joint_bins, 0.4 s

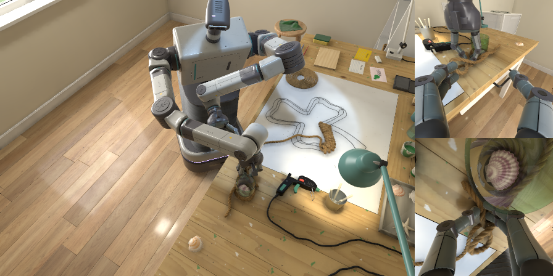R joints 111 10 -74 52 -105 99 -42, 760 -27 19, 4 -3 -100, -14 -99 2, 6, tips 0 -15 147, 12 7 148, -12 9 147. L joints 137 0 -108 112 -144 97 27, 622 -82 71, 96 0 -28, 0 -100 0, 92, tips 0 55 146, 12 -54 146, -12 -54 147. Torso joints 53. Camera 1262 -301 945, -62 14 -77, 26 96 -4

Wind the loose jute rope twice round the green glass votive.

129 126 129 127 130 129 115 0 128 129 127 128 127 128 128 127 128 128 128 128 128 128 128 128 187 128 128 128 128 128 128 128 128 128 128
